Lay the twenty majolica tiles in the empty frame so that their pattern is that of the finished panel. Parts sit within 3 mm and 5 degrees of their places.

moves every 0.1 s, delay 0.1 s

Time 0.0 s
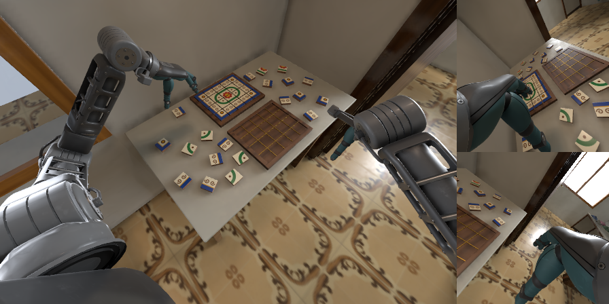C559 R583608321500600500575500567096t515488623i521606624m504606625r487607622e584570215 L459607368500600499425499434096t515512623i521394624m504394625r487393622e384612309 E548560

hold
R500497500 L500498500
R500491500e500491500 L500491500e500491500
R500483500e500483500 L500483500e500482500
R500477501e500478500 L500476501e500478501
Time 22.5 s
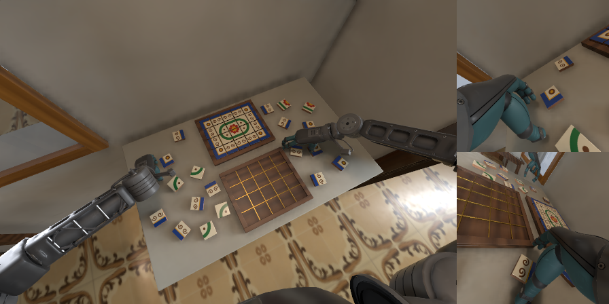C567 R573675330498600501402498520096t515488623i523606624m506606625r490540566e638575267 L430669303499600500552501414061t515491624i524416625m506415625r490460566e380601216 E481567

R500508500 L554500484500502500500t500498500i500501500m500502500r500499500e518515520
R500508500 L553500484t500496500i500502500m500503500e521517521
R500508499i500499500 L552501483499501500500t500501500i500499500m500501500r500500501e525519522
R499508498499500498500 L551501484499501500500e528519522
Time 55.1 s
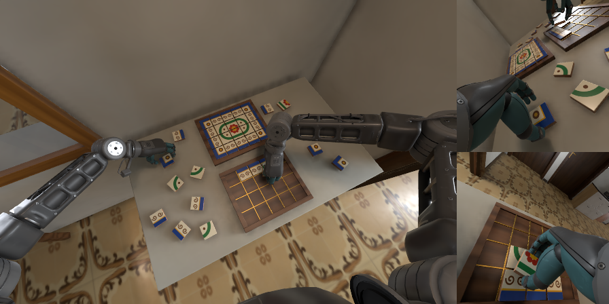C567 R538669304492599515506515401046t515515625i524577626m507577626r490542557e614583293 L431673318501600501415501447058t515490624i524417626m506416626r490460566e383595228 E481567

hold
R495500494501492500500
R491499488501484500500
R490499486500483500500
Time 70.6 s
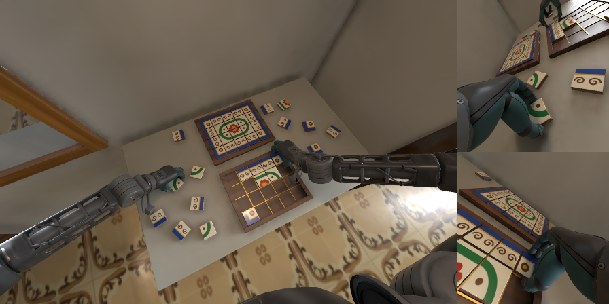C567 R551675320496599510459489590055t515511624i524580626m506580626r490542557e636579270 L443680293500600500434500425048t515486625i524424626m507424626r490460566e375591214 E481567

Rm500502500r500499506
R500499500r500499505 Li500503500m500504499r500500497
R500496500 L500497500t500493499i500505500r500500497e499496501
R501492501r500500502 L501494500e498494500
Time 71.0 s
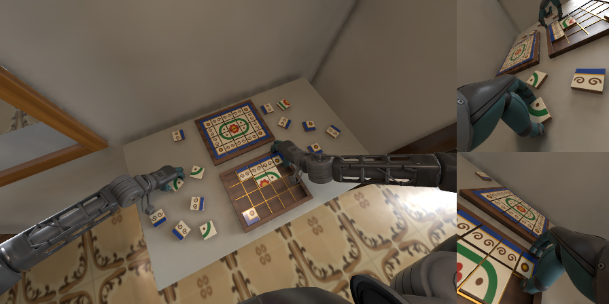C567 R551674320496599511459489590059t515510624i524583626m507583626r490540565e636578269 L443679293500600500434500425046t515484624i524422625m507422625r490460562e375590215 E481567

R505488503500499500500 L502490500501500500500r500500497
R512486506499498500500 L504487500
R522488510499497500500 L510483500500502499500
R530491515499496500500 L518481500500503498500i500503500r500499499
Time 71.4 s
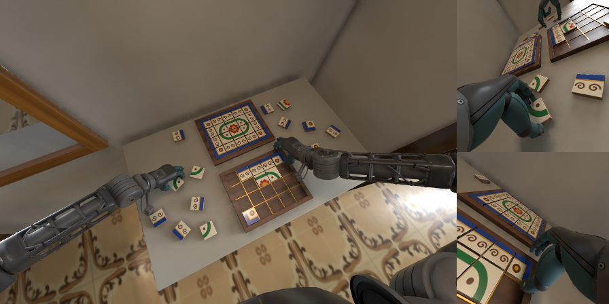C567 R555670322496599510457490590059t515510624i524583626m507583626r490540566e638576266 L445675293500600500434500425046t515484624i524423625m507423625r490460559e375589214 E481567

R537495519499495499500 L528484499501505498500
R541498521498494499500 L536489498501506498500
R541500521498494499500 L543494499501507497500r500499499
R540500520499494499500 L546498499501507497500e513508524
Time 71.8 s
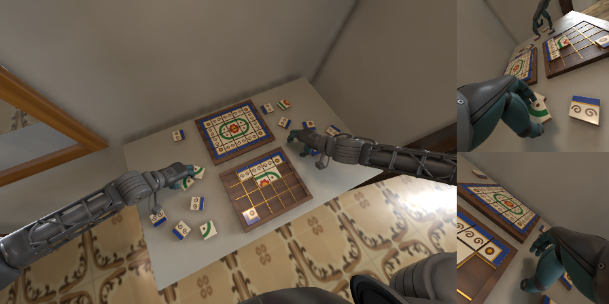C567 R571668330496600507450492586059t515510624i524583626m507583626r490540566e642571258 L458669293503600501428503430046t515484624i524422626m507423625r490459558e376589218 E481567

R535499518499495499500 L542499499501507497500e514508523
R529499515499495500500 L535499499501506498500
R526500514500496500500 L531500499501505498500
R527500514500496499500 L531500499501505497500
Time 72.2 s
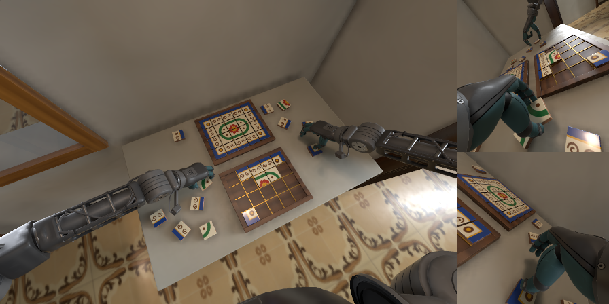C567 R586668337496600505443494582059t515510624i524583626m507583626r490540566e643569255 L475669292507600502422507438046t515484624i524422626m507423625r490458557e382593227 E481567

R527500513499496499500 L533500498500505497500
R527500513499496499500 L533500499500505498500
R531500516499495499500 L537500499501506498500
R537500519498494499500 L544500499501508497500
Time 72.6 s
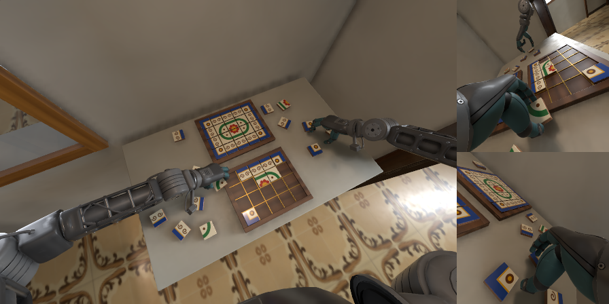C567 R598668343497600504438495579059t515510624i524583626m507583626r490540566e643569255 L490669292511599502418510444046t515484624i524422626m507423625r490458557e388597234 E481567

R539501520499494499500 L548500499501508496500e527508525
R537503519499494499500 L546500499501507496500
R531505516499495499500 L539500499500506497500
R524507513500496499500 L532502498500505498500
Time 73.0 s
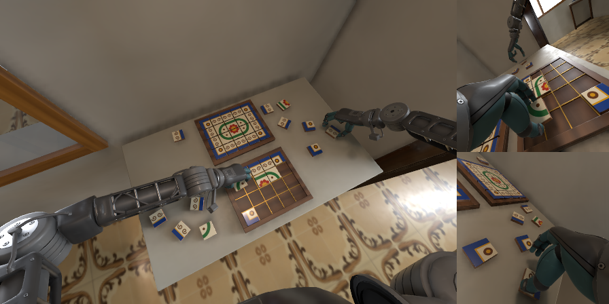C567 R614669351498600501432498573059t515510624i524583626m507583626r490540566e642571260 L510669291516599502412515454046t515484624i524422626m507423625r490458557e399601244 E481567

R517509508500497499500 L523503499501504498500
R510510504 L516505499500503499500
R504508502 L508504500
R501504501 L503501500
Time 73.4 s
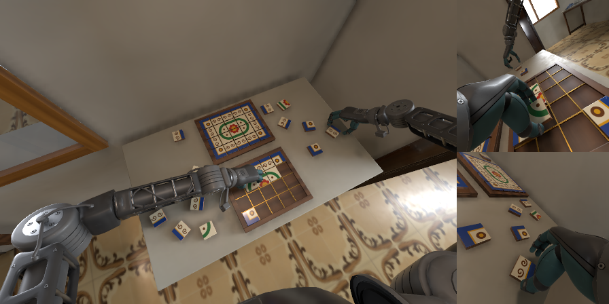C567 R621672354498600501429498570059t515510624i524583626m507583626r490540566e639574265 L520670290518598501410516459046t515484624i524422626m507423625r490458557e407604249 E481567

hold
hold
R500501500
R500504500 L499502500499500499500
R499507500 L498505500
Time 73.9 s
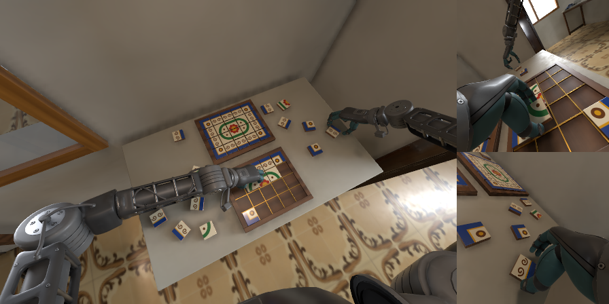C567 R621673354499600501429498570059t515510624i524583626m507583626r490540566e639575265 L520671290518598501410517459046t515484624i524422626m507423625r490458557e408604249 E481567

R499509500 L498508500499500499500
R499510500 L500509500
R500509500 L500507500
R500507500 L500505500
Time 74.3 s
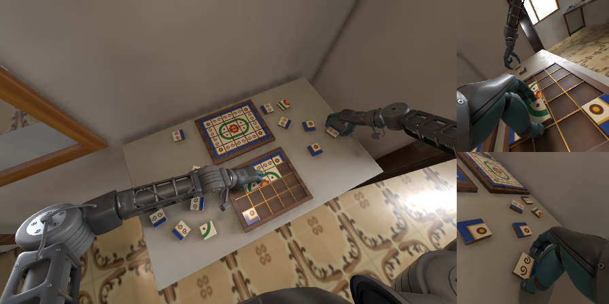C567 R621677354499600501429498571059t515510624i524583626m507583626r490540566e638576267 L519674290519598499411517459046t515484624i524422626m507423625r490458557e408605248 E481567

R500505501 L499503501
R500503501 L498501500
R500501500 L499501499503500502500
L501501498506499503500
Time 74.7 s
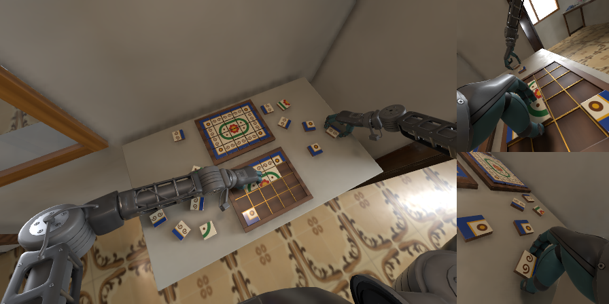C567 R621679355499600501429498571059t515510624i524583626m507583626r490540566e637578268 L519675290519598499411517459046t515484624i524422626m507423625r490458557e408605248 E481567

L501501498505499502500
hold
hold
Rt500506500i500495500m500495500 Lt500495500m499503500
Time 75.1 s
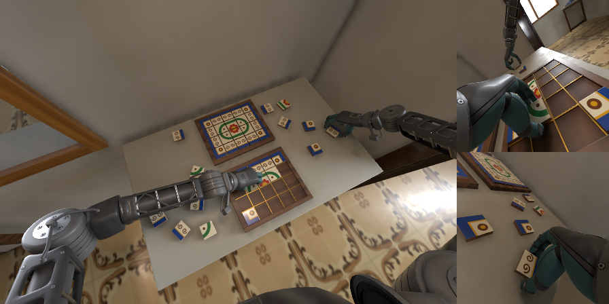C567 R621679354499600501429498571059t515510624i524583626m507583626r490540566e637578268 L519675290517598506410517459046t515484624i524422626m507423625r490458557e408608246 E481567

Lt500498500i500501500m500501500
Ri500495500m500495500 Lt500501500i500499500m500499500
Rt500504500i500495500m500495500 Lt500503500i500496500m500497500
Rt500504500 Lt500505500i500495500m500495500
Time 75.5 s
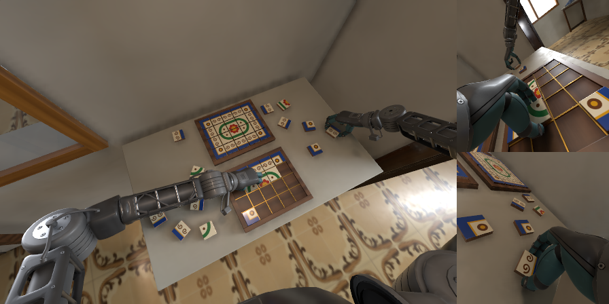C567 R621679354499600501429498571049t515515624i524579626m506579626r490540566e637578268 L519675290517598505410517459048t515485625i524422626m507422626r490458557e408608246 E481567

Rt500503500i500499500m500499500 Lt500505500i500495500m500495500r500501504
Rt501507499i500498499m500498499r500500497 Lt500503500i500498500m500497500r500501505
Lr500501506
Rt500508499i500496499m500496499r500500497 Lr500501505
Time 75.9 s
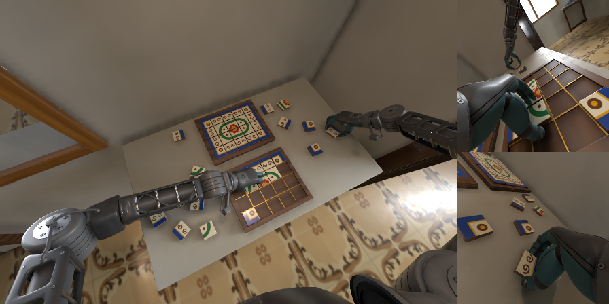C567 R621679354499600501429498571047t515516624i524577625m507577626r490540564e637578268 L519675290517598505410517459058t514490625i524417626m506417626r490459562e408608246 E481567

R500498500r500500497 L500497500
R500494500 L499494500r500500502e499494503
R499489499i499496500r500500497 L498490498500500501500
R496486498 L495487495
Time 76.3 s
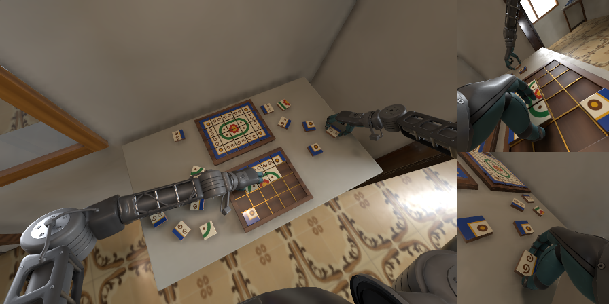C567 R620678354499600501429498571046t515516624i524577625m507577625r490540561e637577267 L519674290517598505410517459058t515490625i524417626m506417626r490460566e408607247 E481567

R491483493500501501500r500501498 L490488488500500501500
R485482488500503502500 L483492482499500502500
R477485482501504502500 L479495478499500502500
R470489478501505502500r500501499 L477498476499500503500
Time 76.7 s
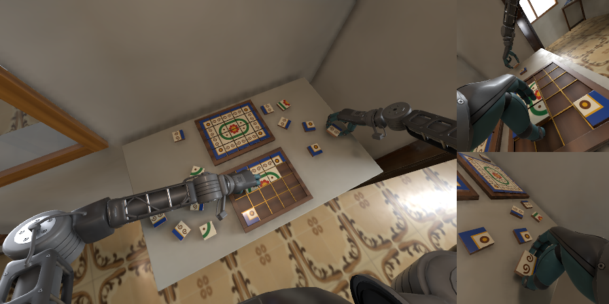C567 R617671351498600501431497572046t515516624i523577625m507577625r490541559e640573262 L514670285514599505410515459058t515490625i524417626m506417626r490460566e403605244 E481567

R464494473501505503500 L476500474499499503500
R462498471502506503500 L477500475499499503500
R467500474501505503500 L481500480499500502500
R473499480501504503500 L485500485499500502500
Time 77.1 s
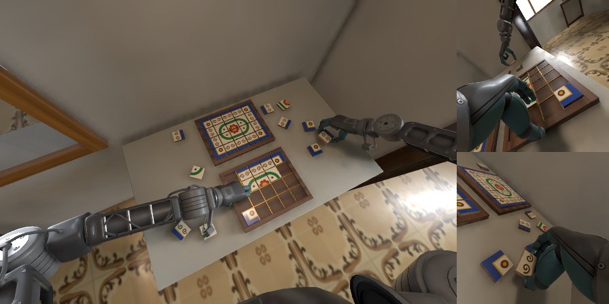C567 R602668341495600504437494577046t515516624i523577625m507577625r490542558e644567254 L504669275510599504410511458058t515490625i524417626m506417626r490460566e393604235 E481567

R478499485501504502500 L488500488499500502500
R480500485501503502500 L489501488e491494492
R483500487500503502500 L491500490499500501500
R486499490 L493500493
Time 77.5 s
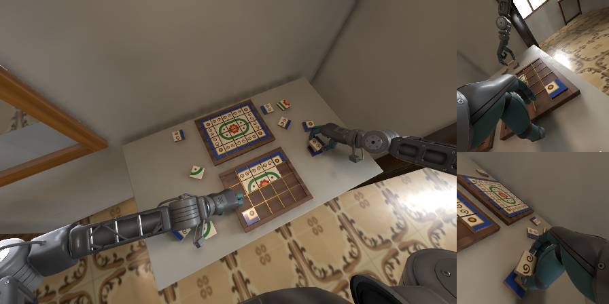C567 R591668332491599506442490581046t515516624i523577625m507577625r490542558e644563252 L497669268508600503410508458058t515490625i524417626m506417626r490460566e388601230 E481567

R488499492500501501500e500498500 L494500494500500501500
R488500492501502501500e502501497 L494500493500500501500
R489501491e502504495 L494500493
R488500492501502501500e502506495 L494501493499500501500
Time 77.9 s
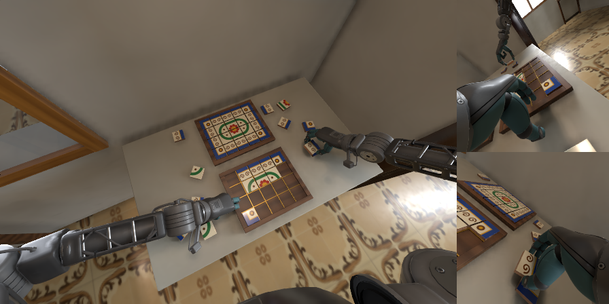C567 R586668329491599507444489582046t515516624i523577625m507577625r490542558e644563252 L495669265507600503410507458058t515490625i524417626m506417626r490460566e386601228 E481567

R489500492500502501500 L494500494
R485500488500503501500 L491500491500500501500
R477500482501504501500 L486501486500500502500
R471500478502505502500e501507497 L483501482499499502500
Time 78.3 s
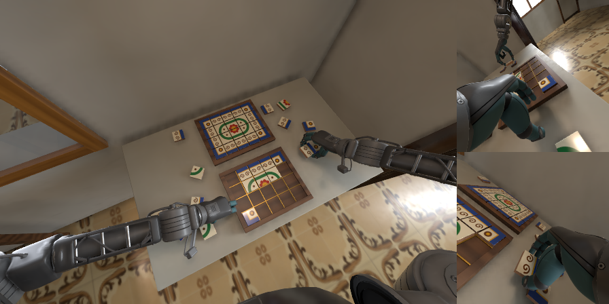C567 R581668325490599508447488584046t515516624i523577625m507577625r490542558e645565249 L492669262506600502410506458058t515490625i524417626m506417626r490460566e383600225 E481567

R468501476502505502500 L482502481499499502500
R466501475502505503500 L481504481499500502500
R468500477502505503500 L482506482499500502500
R474501480501504502500 L485507485499500502500
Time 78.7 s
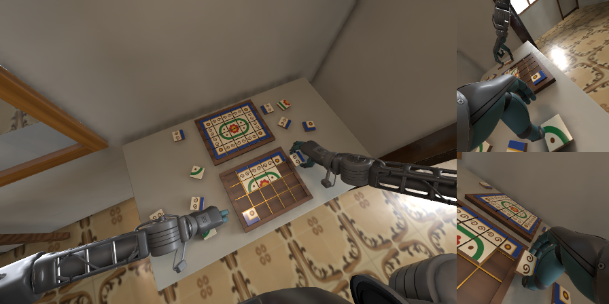C567 R567668315487598512454484587046t515516624i523577625m507577625r490542558e645569249 L484670254503600501410503457058t515490625i524417626m506417626r490460566e378597216 E481567

R481503486501503501500 L491507489
R488505491 L495507494500500501500
R493504495500501500500 L498505498
hold
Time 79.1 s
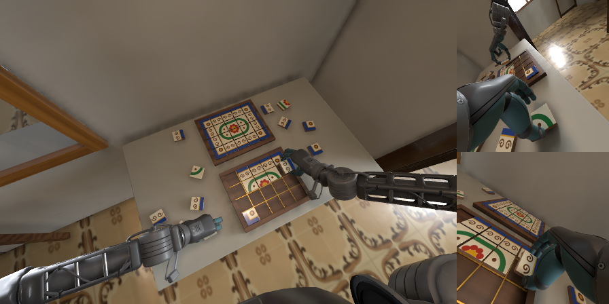C567 R558670308486598514458481589046t515516624i523577625m507577625r490542558e643572255 L479673249500600500410501457058t515490625i524417626m506417626r490460566e376597210 E481567

R500500500
L500500500
Rt502507500m499496499
R500500500501501498500 L500503500
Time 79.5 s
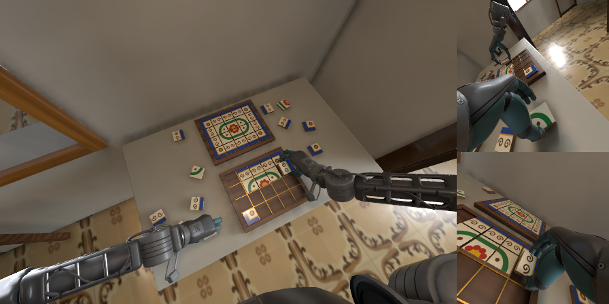C567 R557670308486598514459481589046t515516624i523577625m507577625r490542558e643572256 L479673249500600500410500457058t515490625i524417626m506417626r490460566e376597210 E481567

R500500499503501494500 L501507501
R499502498504501492500 L501509501
R499504499504502492500t499508499 L500509500
R499506500503501494500 L499509500
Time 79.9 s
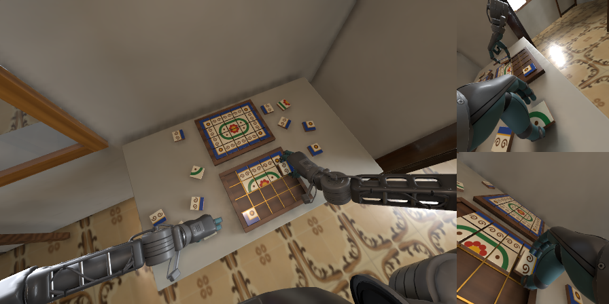C567 R557670307495598518459481589046t516516625i523577625m506577625r490542558e642573258 L479676249500600500410501457058t515490625i524417626m506417626r490460566e377598210 E481567

R499508500 L500508500
R500508500 L501505500
R501506500 L501504500
R500504499
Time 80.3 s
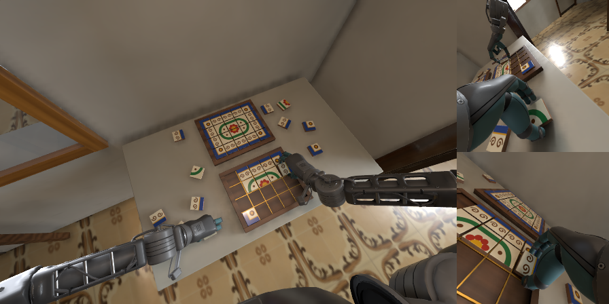C567 R557674307499598520459481589046t515516625i523577625m506577625r490542558e640575262 L479679249500600500410501457058t515490625i524417626m506417626r490460566e377599210 E481567

R499502498
R500501499498500503500
R502501500497500506500
R503501501498500505500 L500500500
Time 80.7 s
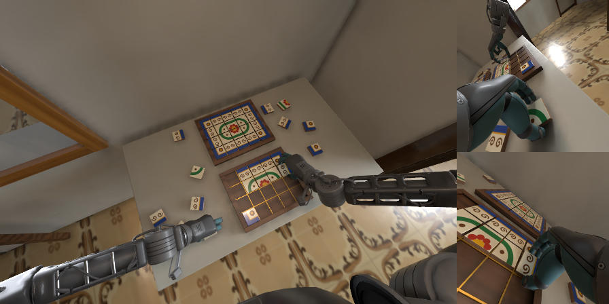C567 R557674307495598519459481589046t515516625i523577625m506577625r490542558e640575262 L479680249500600500410500457058t515490625i524417626m506417626r490460566e377600210 E481567

hold
hold
hold
Rt500506499 Lt500498500i500502500m500503500
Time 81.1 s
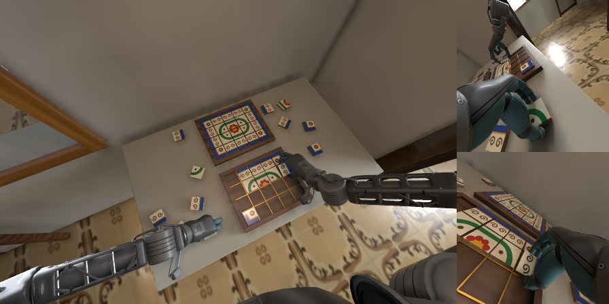C567 R558675307492598517460481590046t515516625i523577625m506577625r490542558e641575261 L479680249500600500410500457058t515490625i524417626m506417626r490460566e377600210 E481567

Rt500503500i500498500m500498500 Lt500495500i500505500m500505500
Rt500499500i500501500m500501500 Lm500505500
Rt500497500i500503500m500503500 Lt500496500i500505500m500505500
Rt500496500i500505500m500505500 Lt500496500i500505500m500505500
